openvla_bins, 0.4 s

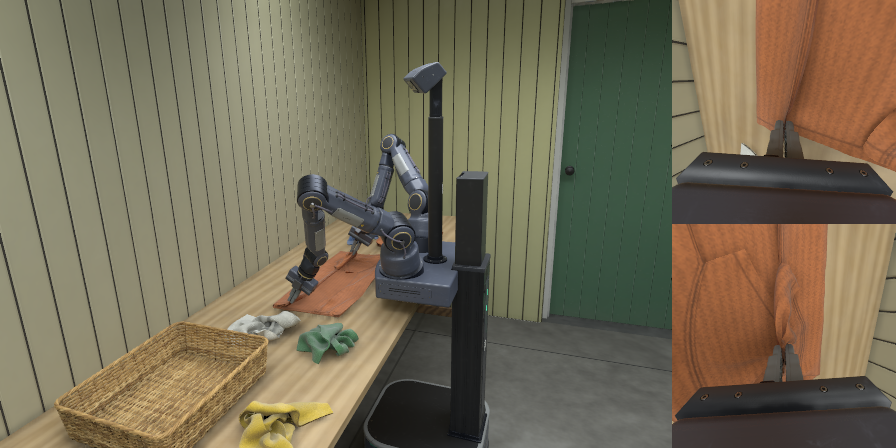R 79 129 2251, -39 81 43, -83 -52 21, 5. L -167 284 1834, -43 79 44, 81 56 -20, 2. Base. Camera 1612, -5 -96 -28

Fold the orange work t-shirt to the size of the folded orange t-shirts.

138 146 129 131 126 136 5 136 139 128 134 125 140 0 128 128 128
